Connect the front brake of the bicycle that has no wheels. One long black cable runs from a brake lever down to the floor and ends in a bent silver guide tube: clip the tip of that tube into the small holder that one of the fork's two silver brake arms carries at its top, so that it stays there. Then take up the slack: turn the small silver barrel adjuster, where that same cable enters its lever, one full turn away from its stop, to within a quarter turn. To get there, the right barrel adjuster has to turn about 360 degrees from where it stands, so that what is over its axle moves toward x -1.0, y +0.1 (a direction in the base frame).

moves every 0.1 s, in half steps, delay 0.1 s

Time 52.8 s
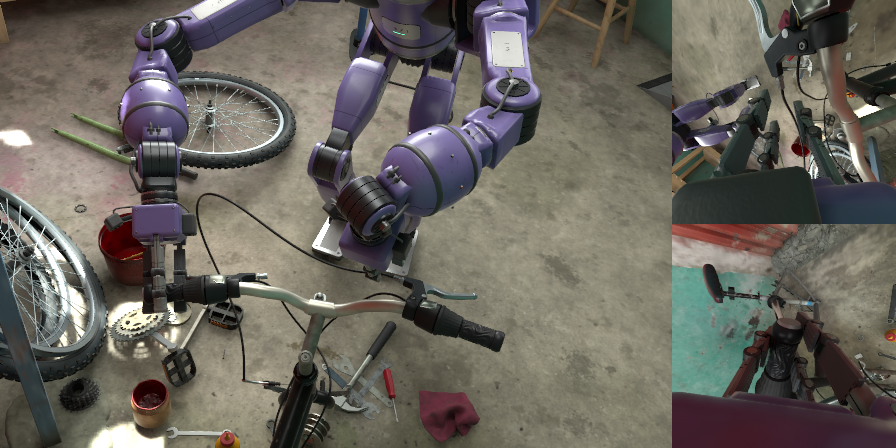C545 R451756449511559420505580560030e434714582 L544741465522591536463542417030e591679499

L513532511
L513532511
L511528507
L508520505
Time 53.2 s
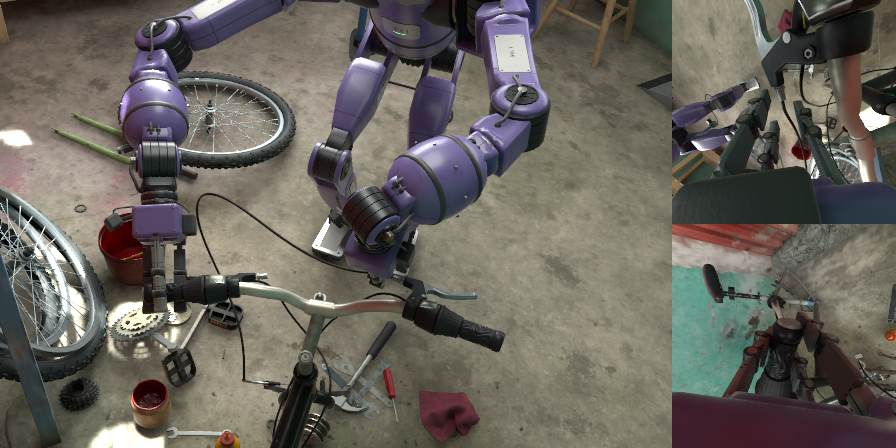C545 R451756450511559420505580560030e434714583 L547748467522591536463542417030e596681499

L505510504
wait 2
L500500500
hold
L500500500499500498493
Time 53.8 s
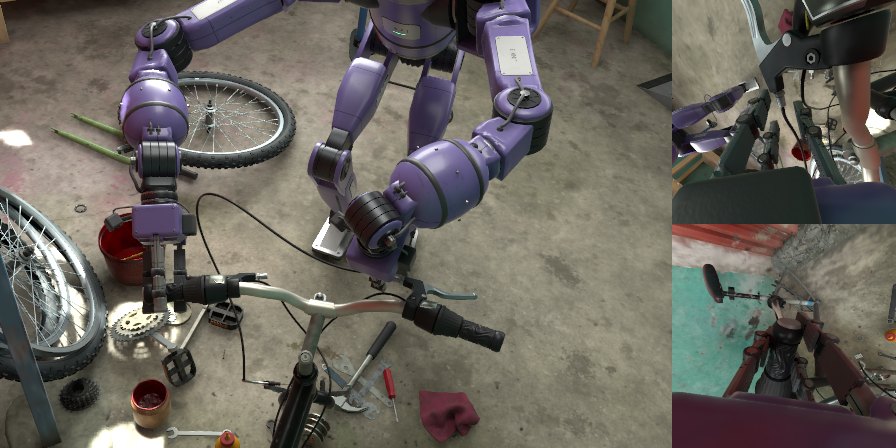C545 R451756450511559420505580560030e434714583 L547750467522591536463542417030e598683499

hold
L497498499500500500500
L497498499500500500473
hold
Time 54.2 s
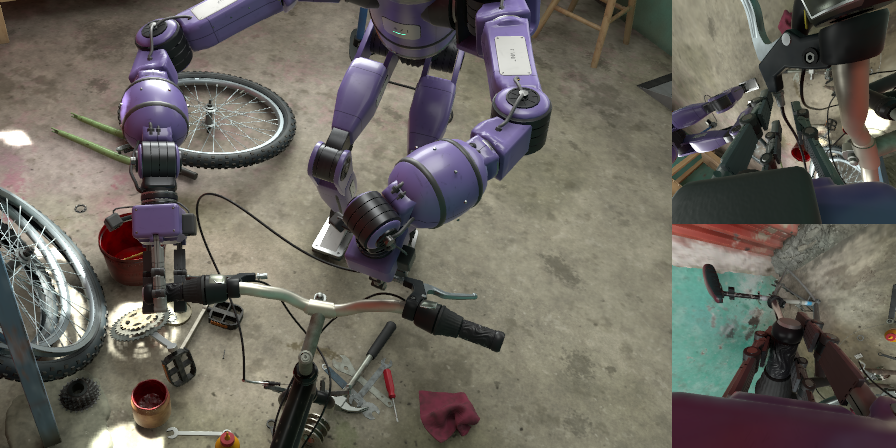C545 R451756450511559420505580560030e434714583 L547750467523590536463542417021e597683499

hold
hold
hold
hold
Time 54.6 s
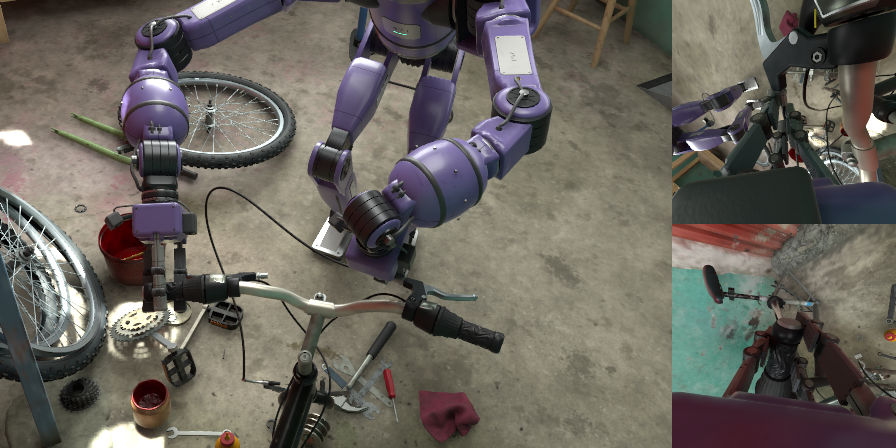C545 R451756450510559420505580560029e434714583 L547750468523591536466542416003e597683499

hold
hold
hold
hold
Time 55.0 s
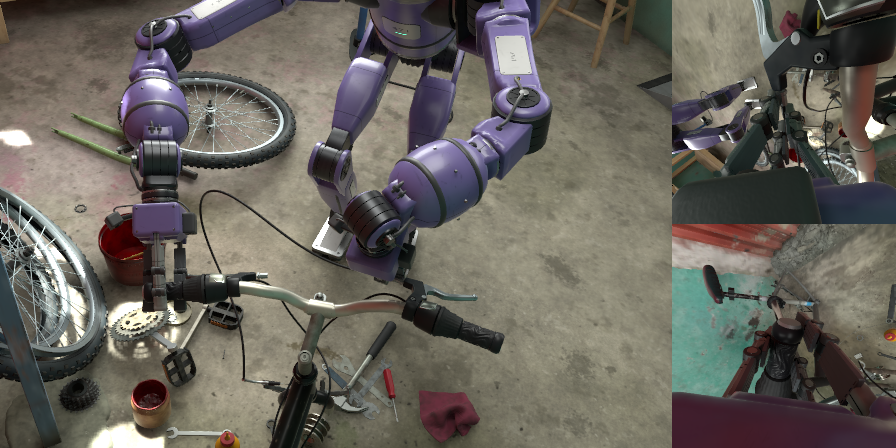C545 R451756450511559420505580560029e434714583 L547750467523591536468542415003e597683499

L499500498490512511500
L499502498475514517500
L499502498470514520500
L496502498471512517500e567478507
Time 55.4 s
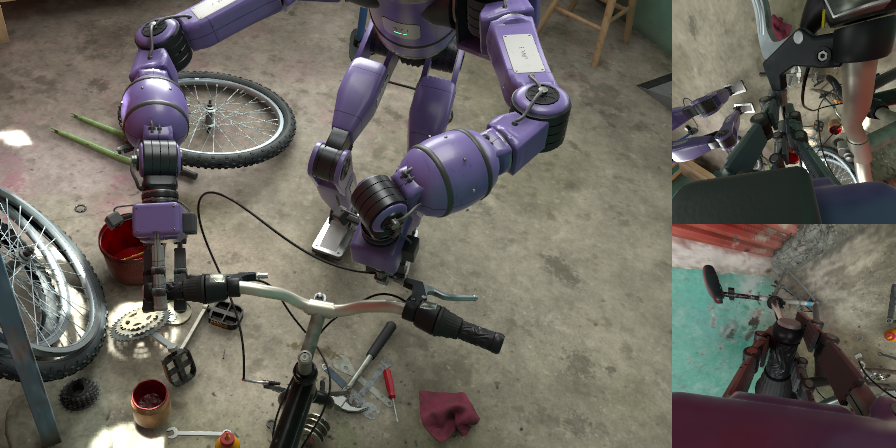C545 R451756450511559420505580560029e434714583 L547750467517596523464527411003e605681499

L496502498471512517500
L498502497469512518500
L498504497468510517500
L498504497467510515500
